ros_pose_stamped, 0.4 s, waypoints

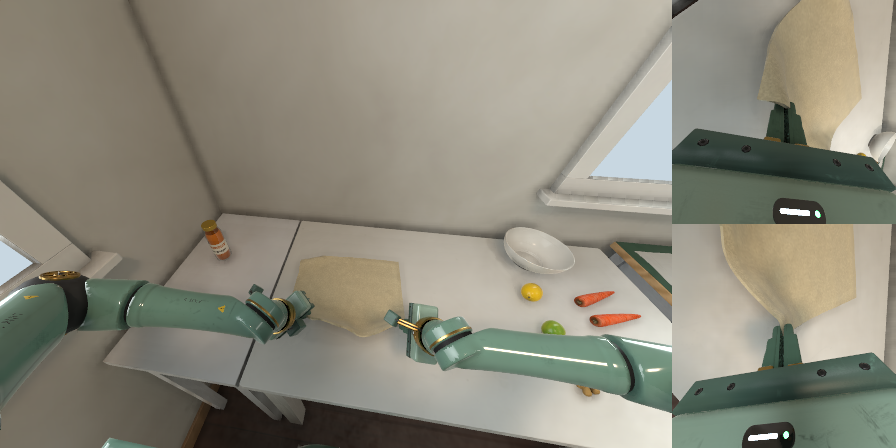R 413 -128 81, 50 17 -85, 86 -4 50, 3. L 409 134 81, 49 -21 -85, 56 -67 49, 3. Base. Head 8 42. Camera 137 12 660, 74 10 -67, 14 -99 0
right_pose: {position: {x: 0.4133, y: -0.1283, z: 0.0810}, orientation: {x: 0.678, y: 0.681, z: 0.248, w: 0.122}}
right_gripper: {position: 0.0028}
left_pose: {position: {x: 0.4093, y: 0.1339, z: 0.0813}, orientation: {x: 0.893, y: 0.355, z: 0.198, w: 0.195}}
left_gripper: {position: 0.0033}
base: {forward: 0.0000, left: 0.0000, turn_left: 0.000}
head: {pan: 0.138, tilt: 0.733}

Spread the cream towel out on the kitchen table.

right_pose: {position: {x: 0.3668, y: -0.1289, z: 0.0464}, orientation: {x: 0.677, y: 0.677, z: 0.257, w: 0.135}}
right_gripper: {position: 0.0039}
left_pose: {position: {x: 0.3627, y: 0.1339, z: 0.0469}, orientation: {x: 0.904, y: 0.312, z: 0.220, w: 0.193}}
left_gripper: {position: 0.0000}
base: {forward: 0.0002, left: 0.0000, turn_left: 0.000}
head: {pan: 0.140, tilt: 0.732}
